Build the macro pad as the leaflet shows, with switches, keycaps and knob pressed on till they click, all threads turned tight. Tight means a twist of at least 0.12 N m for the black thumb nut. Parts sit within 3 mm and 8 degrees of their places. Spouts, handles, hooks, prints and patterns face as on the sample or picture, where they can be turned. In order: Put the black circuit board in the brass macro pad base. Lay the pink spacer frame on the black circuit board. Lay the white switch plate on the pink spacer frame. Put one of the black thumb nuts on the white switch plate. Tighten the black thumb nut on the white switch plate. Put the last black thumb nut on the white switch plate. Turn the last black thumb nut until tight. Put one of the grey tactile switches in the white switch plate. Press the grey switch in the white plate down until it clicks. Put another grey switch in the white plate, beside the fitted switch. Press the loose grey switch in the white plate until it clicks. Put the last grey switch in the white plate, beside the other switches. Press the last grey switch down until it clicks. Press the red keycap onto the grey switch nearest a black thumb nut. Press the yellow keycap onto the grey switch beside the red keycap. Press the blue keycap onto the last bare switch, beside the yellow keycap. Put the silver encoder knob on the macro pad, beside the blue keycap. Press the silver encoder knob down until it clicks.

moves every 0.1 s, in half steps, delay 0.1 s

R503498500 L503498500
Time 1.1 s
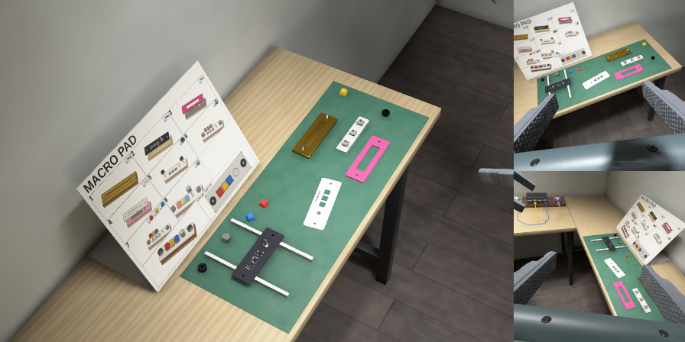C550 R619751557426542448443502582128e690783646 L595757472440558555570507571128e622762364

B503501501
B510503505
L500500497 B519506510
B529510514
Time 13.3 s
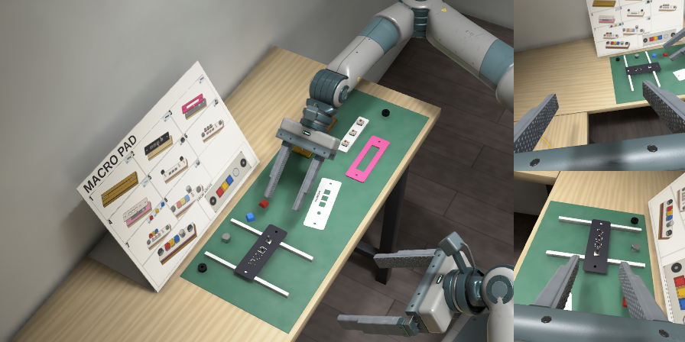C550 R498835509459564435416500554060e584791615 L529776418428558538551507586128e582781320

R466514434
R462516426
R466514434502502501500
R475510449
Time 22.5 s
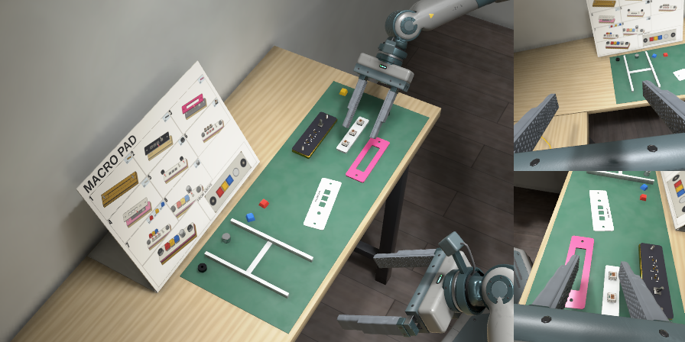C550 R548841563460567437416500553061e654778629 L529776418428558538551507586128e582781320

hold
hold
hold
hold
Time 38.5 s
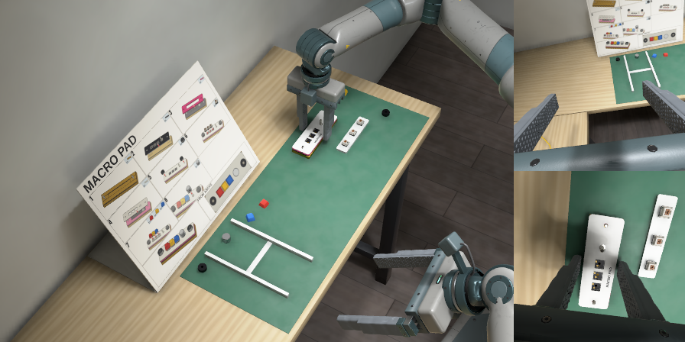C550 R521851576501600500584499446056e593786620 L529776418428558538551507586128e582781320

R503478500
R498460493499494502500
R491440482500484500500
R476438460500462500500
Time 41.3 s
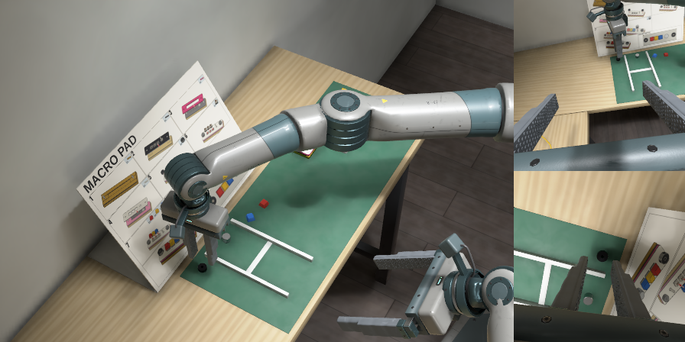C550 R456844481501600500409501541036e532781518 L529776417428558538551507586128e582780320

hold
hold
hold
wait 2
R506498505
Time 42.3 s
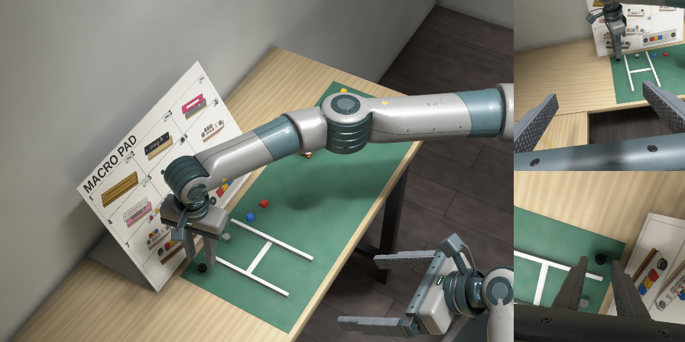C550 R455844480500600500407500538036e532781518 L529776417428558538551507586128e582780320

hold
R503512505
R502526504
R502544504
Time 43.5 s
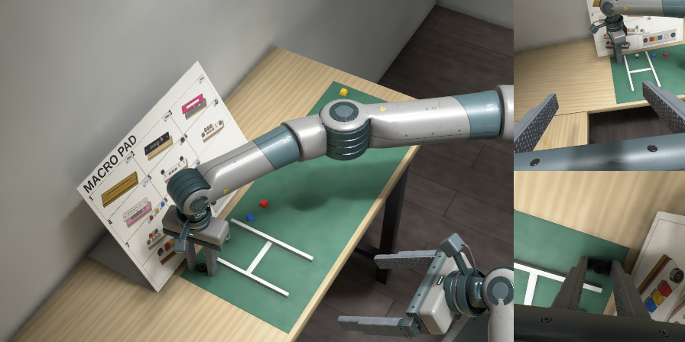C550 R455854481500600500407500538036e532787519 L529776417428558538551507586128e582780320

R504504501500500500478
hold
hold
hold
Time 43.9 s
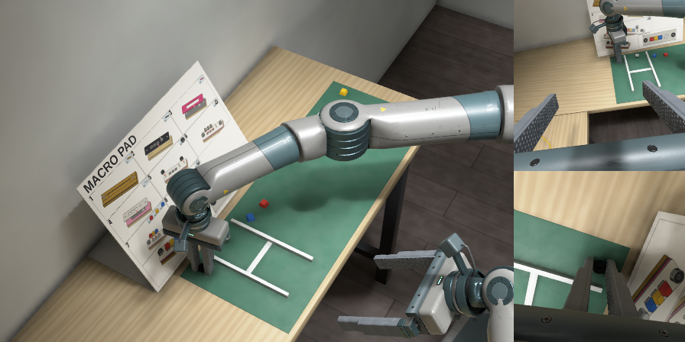C550 R455854481500600500407500538019e532787518 L529776417428558538551507586128e582780320

R503504503500500500494
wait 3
R503492503
R503476503
R503446503
R508418506499496502500
R521408528499480502500
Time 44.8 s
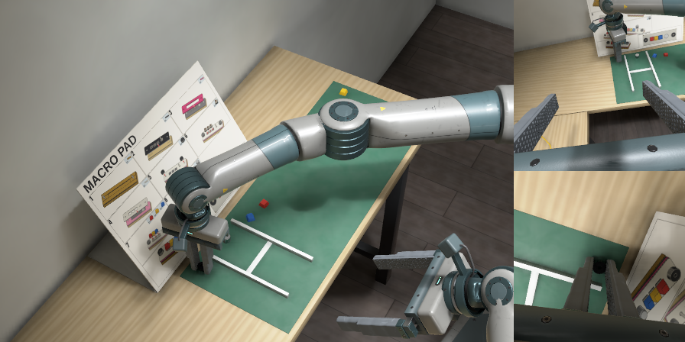C550 R455852481500600500407500538019e532785518 L528776417428558538551507586128e582780320

R538420554498458499500
R557448585498436499500
R572476605498420499500
R580494617498410499500
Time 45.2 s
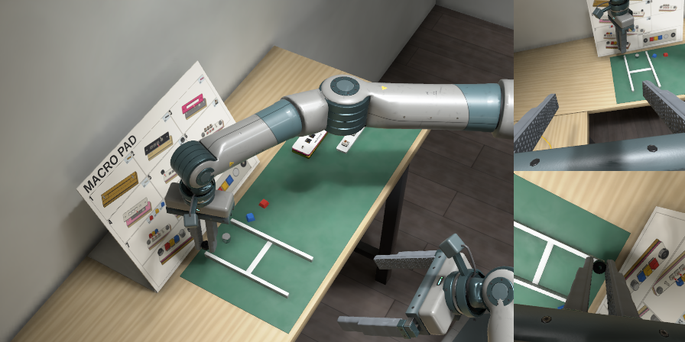C550 R459839487499600500402499520019e532779532 L529776417428558538551507586128e582780320

R585500621500406497500
R585504621501404498500
R585504621501404498500
R584506622501404498500
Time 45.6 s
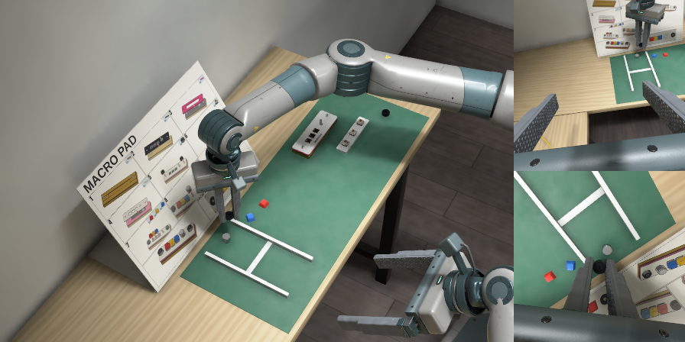C550 R471838506499600499405499470019e538780560 L529776417428558538551507586128e582780320

R584506622500404497500
R584506622500404497500
R584506619501404498500e577508614
R584506619501404498500e582506608
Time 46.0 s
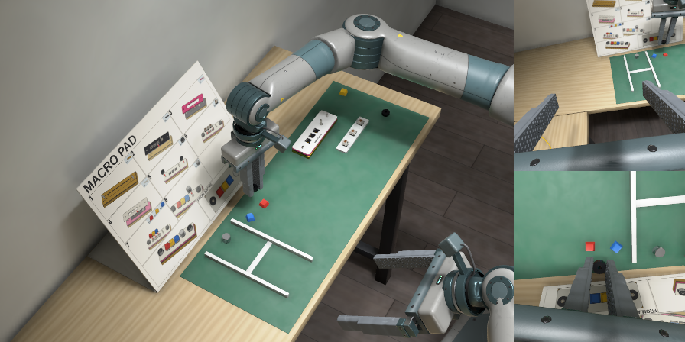C550 R485839525499600499433499426019e549782582 L529776417428558538551507586128e582780320

R584506619501404498500e584500599
R582506621501404498500
R579504618501406498500
R575510607501412498500
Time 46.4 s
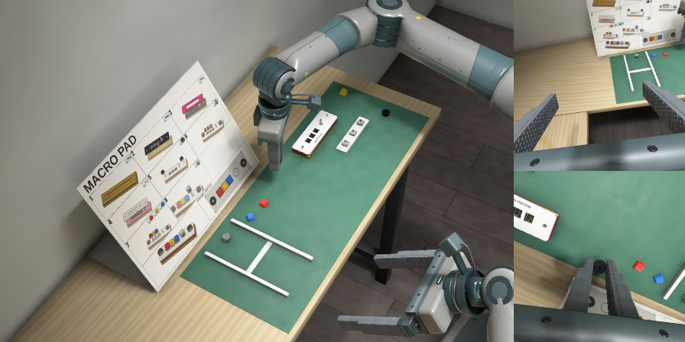C550 R498841545499600500481499402019e563782599 L529776417428558538551507586128e582781320

R565516594500424500500
R548526565500446500500
R527530537
R513522513501486498500
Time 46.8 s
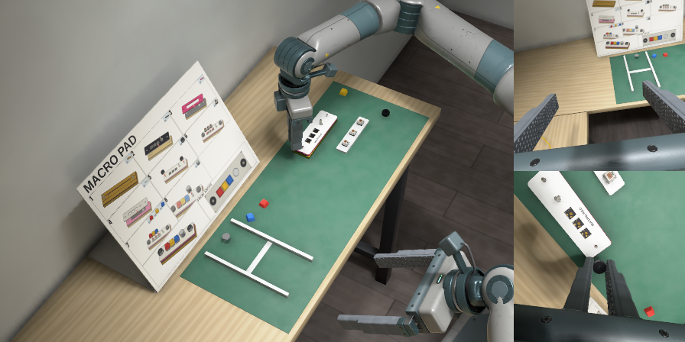C550 R508843561499600499524499403019e577784611 L529776418428558538551507586128e581781320

R505512504
hold
hold
hold
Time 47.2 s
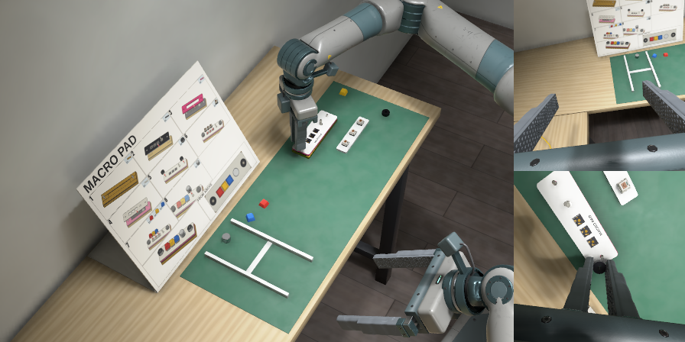C550 R510846562500600500530500405019e579786612 L529776417428558538551507586128e581781320

hold
hold
R500498497
R498498496
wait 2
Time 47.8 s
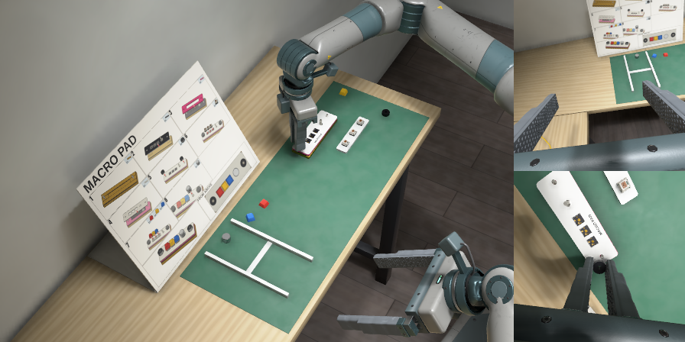C550 R509846562500600500530500405019e578786612 L529776418428558538551507586128e581781320

hold
hold
R508498499e505488504
R514498501e506490505
R519500502
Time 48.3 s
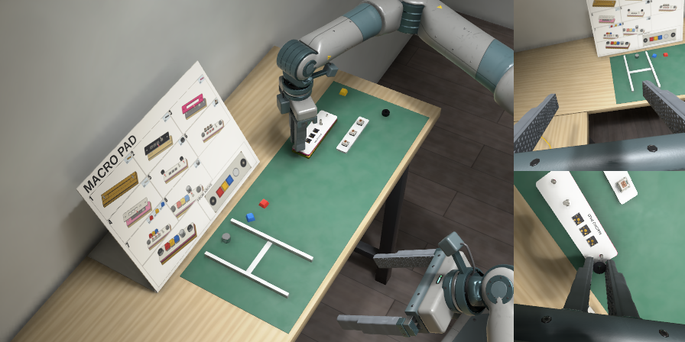C550 R510846562500600500530500405019e578785612 L529776418428558538551507586128e582781320

R519502502499502502500
R513504500
R508506499
R506508499
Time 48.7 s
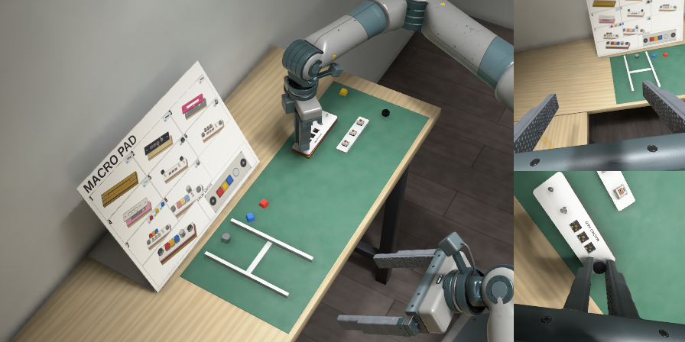C550 R512847562500600499530499405019e581785613 L529776418428558538551507586128e582780320

R503510500
hold
hold
hold
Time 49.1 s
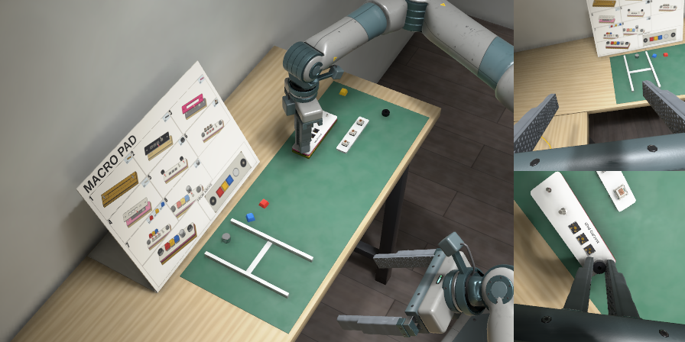C550 R512849562500600499530499404019e581785614 L529776418428558538551507586128e582780320

hold
R501498498500522500500
R501498498500550500500
R501498498500588500500
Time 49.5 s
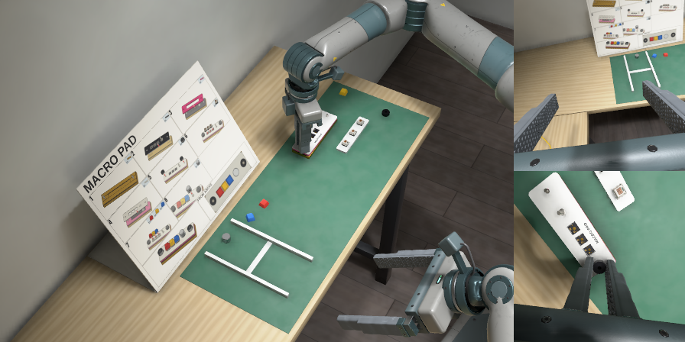C550 R512849562500600499524499403019e581785614 L529776418428558538551507586128e582780320

R501498498500618500500
R501498498498636499500
R501498498498646499500e494496498
R501498498498648499500
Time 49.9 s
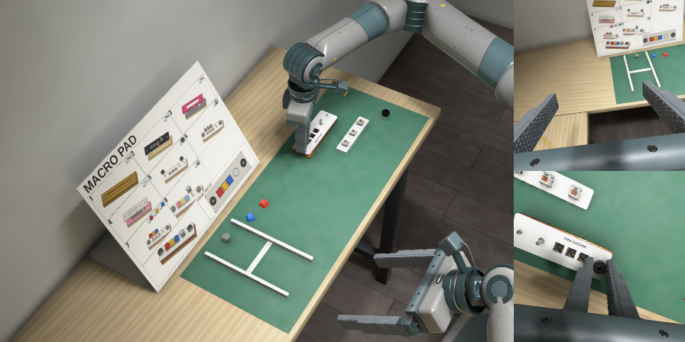C550 R512849563500600500462499408019e581786614 L529776418428558538551507586128e582780320

R501498498500650500500
R501498498500650500500
R503498497500650500500
R503498497498650499500
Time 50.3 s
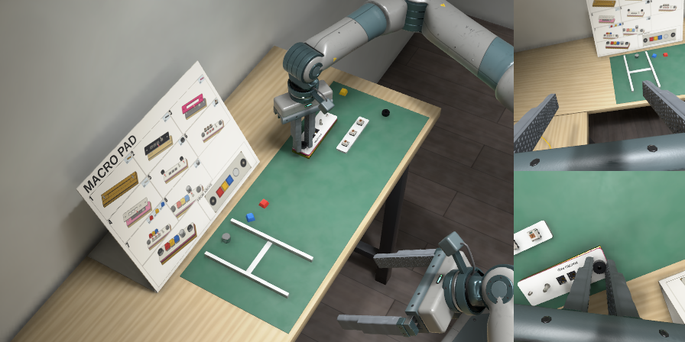C550 R512849563500600500406500466019e581786614 L529776418428558538551507586128e582780320

R500498497498650499500e496496499
R500496497498650499500
R500496497500650500500
R500496497500650500500
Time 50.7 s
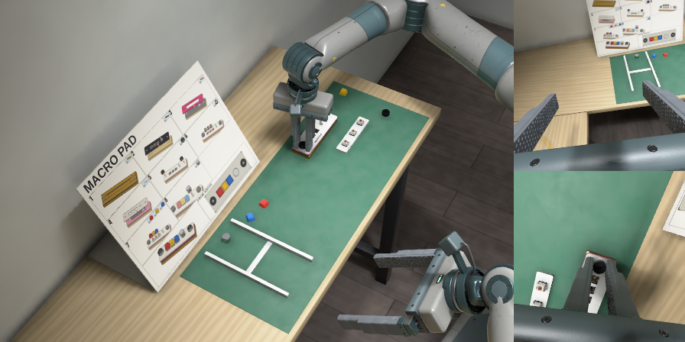C550 R513849563500600499412501547019e581785613 L529776418428558538551507586128e582780320

R500496497500650500500
R500496497500650500500
R500496497500650500500e497496500
R501496498500650500500
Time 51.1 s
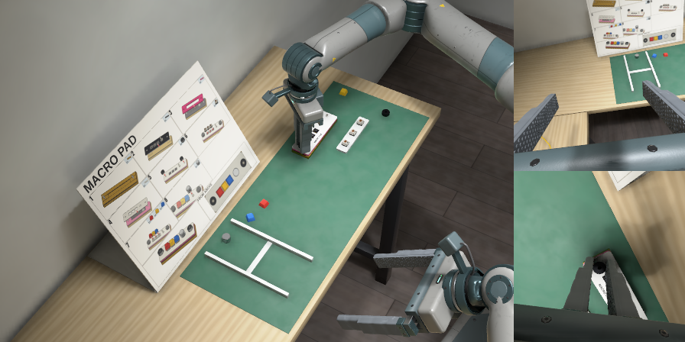C550 R512849563501600500476500597019e581786613 L529776418428558538551507586128e582780320

R501496498500650500500
R501496498500650500500
R501496498500652500500
R501496498500652500500
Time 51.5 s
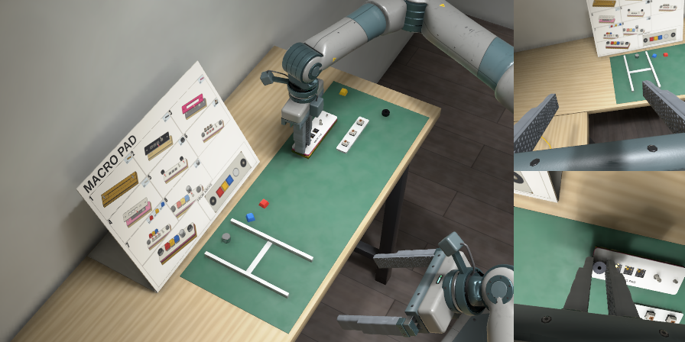C550 R512849562500600499556500583019e581786613 L529776418428558538551507586128e582780320

R501496498500650500500e496494499
R501496498500650500500
R501496498500646500500
R503496500500628500500
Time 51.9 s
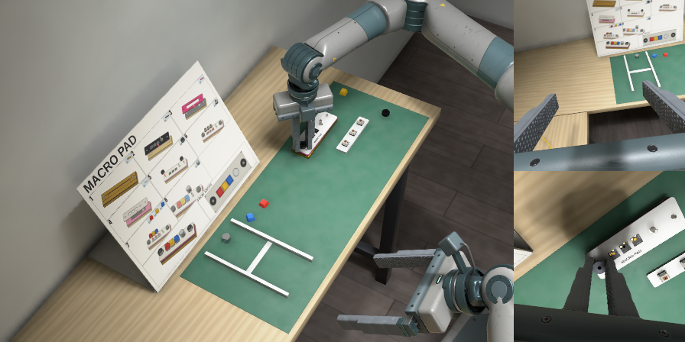C550 R512849562500600499599500514019e581785613 L529776418428558538551507586128e582780320

R503496500500600500500
R503496500500564500500
hold
hold
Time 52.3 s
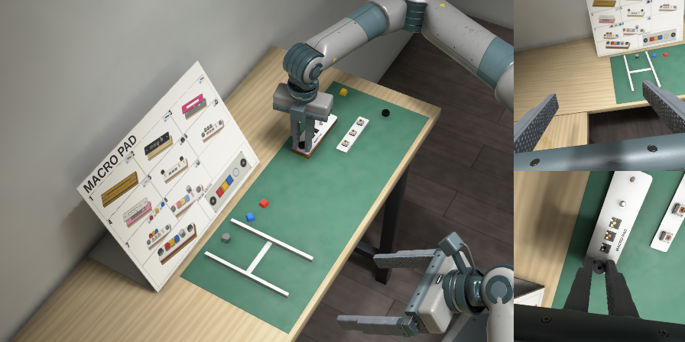C550 R512849562499600500592500461019e581786614 L529776418428558538551507586128e582780320

hold
hold
hold
R503496500500500500510
R503496500500500500507
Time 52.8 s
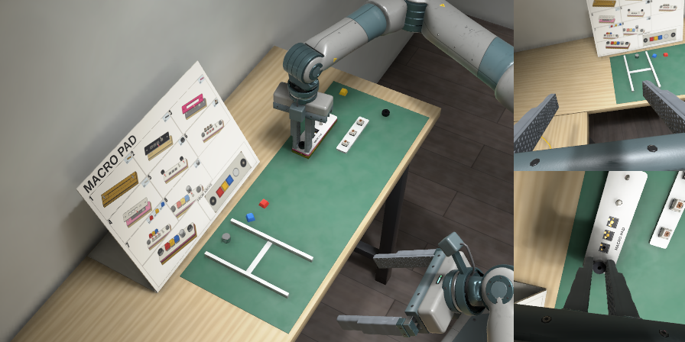C550 R512849562499600500591500458019e581786614 L529776418428558538551507586128e582780320

hold
hold
R501496498500492500500
R501494498500476500500
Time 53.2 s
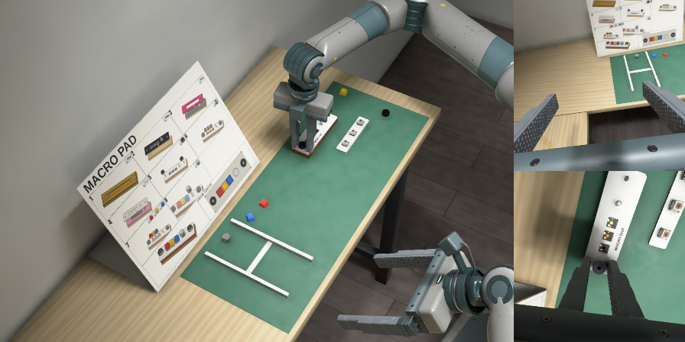C550 R512849563499600500591500459026e581786614 L529776418428558538551507586128e582780320

R501492498500446500500
R503494500500408500500
R503496500500378500500e494496498
R503496500502360501500
